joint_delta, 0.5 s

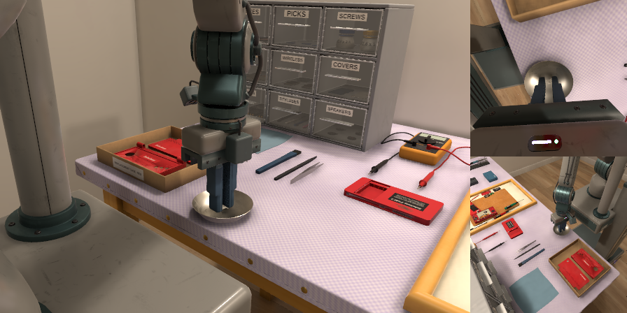R joints -81 27 21 130 -22 26 128, -6 371 767, 0 0 -100, 13 99 0, 12. Torso joints 415. Camera 327 -10 1046, -58 72 -38, 77 64 3

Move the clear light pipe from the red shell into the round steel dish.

R506491506500507509493506
